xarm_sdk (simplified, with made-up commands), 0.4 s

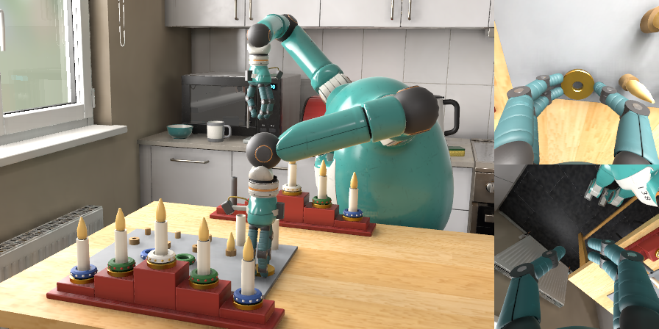R 298 -173 250, -1 0 -100, -42 91 0, 34, tips 0 -26 146, 12 24 146, -12 25 147. L 405 513 24, 1 0 -100, -38 -93 0, 45, tips 0 34 145, 12 -27 146, -12 -28 146. Base. Camera 611 1651 467, -15 -97 -20, -99 15 1
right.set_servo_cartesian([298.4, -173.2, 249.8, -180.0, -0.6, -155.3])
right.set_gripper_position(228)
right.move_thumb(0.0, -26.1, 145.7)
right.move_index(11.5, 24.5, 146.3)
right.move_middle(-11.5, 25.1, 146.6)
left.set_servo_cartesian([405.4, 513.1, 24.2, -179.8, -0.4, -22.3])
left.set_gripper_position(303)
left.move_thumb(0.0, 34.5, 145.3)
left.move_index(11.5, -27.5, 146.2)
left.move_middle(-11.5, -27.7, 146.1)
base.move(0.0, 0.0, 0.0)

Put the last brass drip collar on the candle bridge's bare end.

right.set_servo_cartesian([298.6, -173.0, 249.4, -180.0, -0.7, -155.3])
right.move_thumb(0.0, -25.5, 145.6)
right.move_index(11.5, 24.6, 146.2)
right.move_middle(-11.5, 25.2, 146.5)
left.set_servo_cartesian([405.3, 512.2, 38.5, -179.5, -0.3, -22.3])
left.set_gripper_position(202)
left.move_thumb(0.0, 27.5, 144.4)
left.move_index(11.5, -23.8, 145.5)
left.move_middle(-11.5, -24.3, 145.5)
base.move(0.0, -0.1, 0.0)
